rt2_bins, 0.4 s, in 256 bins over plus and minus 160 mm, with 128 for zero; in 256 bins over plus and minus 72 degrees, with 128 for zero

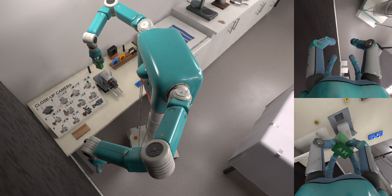R 375 -347 1110, -7 -9 -99, -81 59 0, 38, tips 0 -26 121, 18 0 122, 0 26 121, -20 0 122. L 441 374 1131, -1 0 -100, -29 -96 0, 53, tips 0 33 123, 33 0 123, 0 -33 123, -33 0 123. Base. Camera 328 656 2064, -18 -53 -83, -96 26 4

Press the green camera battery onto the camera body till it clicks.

0 127 127 128 128 128 128 207 128 128 128 128 128 128 128 128 128 128 128 128 128 127 128 128 128 128 148 128 128 128 128 128 128 128 128 128 128 128 128 147 128 129
